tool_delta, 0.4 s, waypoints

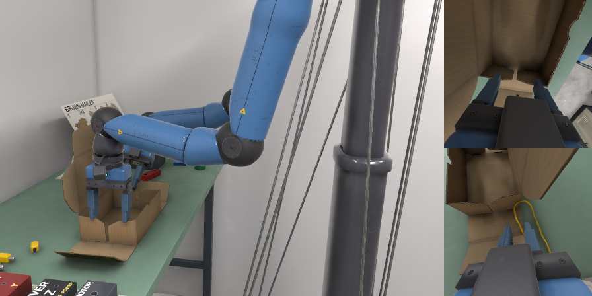R -282 426 1204, -21 76 -61, -98 -14 16, 28. L -259 400 908, -2 100 0, 99 2 -14, 71. Base. Camera 478, 1 24 97, 100 -3 0

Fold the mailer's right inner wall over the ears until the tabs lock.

R499504504500500500500 L499500514498500500502 B500500500
